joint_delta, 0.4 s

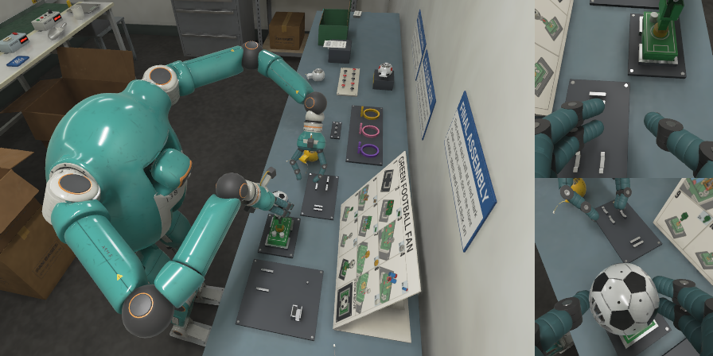R joints 75 54 -54 120 -108 63 -70, 455 -6 169, 30 55 -78, 88 -48 0, 55, tips 0 -37 145, 12 34 147, -12 36 147. L joints 83 68 -77 89 -56 58 -153, 518 168 107, 1 -58 -82, -100 -1 0, 37, tips 0 28 145, 12 -26 147, -12 -27 147. Torso joints 470. Base. Camera 618 -634 936, -20 67 -72, 97 23 -6

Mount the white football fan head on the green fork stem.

R489498494500487492498485t500513498i500489498m500489499 Lt500500500i500500500m500500500 B500500500
